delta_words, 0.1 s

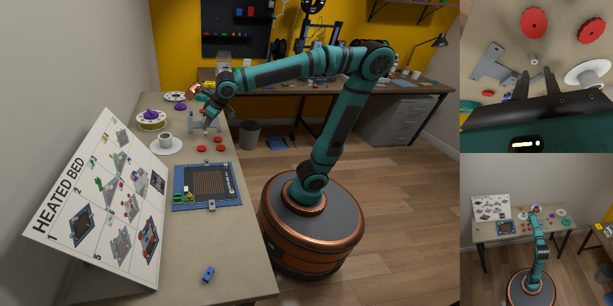R -78 504 858, -37 92 14, -35 0 -94, 30. Camera 563, 4 61 79, 100 -6 0

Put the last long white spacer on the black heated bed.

R left 1 down 17
